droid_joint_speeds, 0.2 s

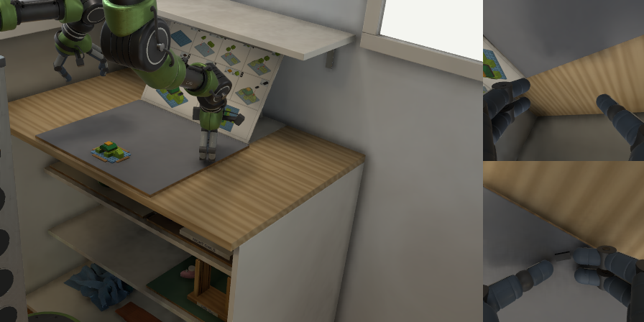R joints -11 7 60 28 -34 136, 503 -113 12, -3 -2 -100, -81 -59 3, 20, tips 0 -19 130, 12 18 131, -12 18 131. L joints -13 -15 106 -32 -106 -17, 401 250 162, 45 21 -87, -76 60 -25, 74, tips 0 46 145, 12 -45 147, -12 -45 146. Torso joints 796. Base. Camera -642 -1063 779, 71 53 -46, 62 -78 8

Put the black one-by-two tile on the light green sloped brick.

[0.00, 0.00, 0.00, 0.01, 0.00, -0.01, 0.85, 0.000, 0.000, 0.000, 0.000, 0.000, 0.000, 0.000, 0.000, 0.000, 0.00, 0.00, 0.00, 0.00, 0.00, 0.00, 0.41, 0.000, 0.000, 0.000, 0.000, 0.000, 0.000, 0.000, 0.000, 0.000, 0.000, 0.000, 0.000, 0.00]
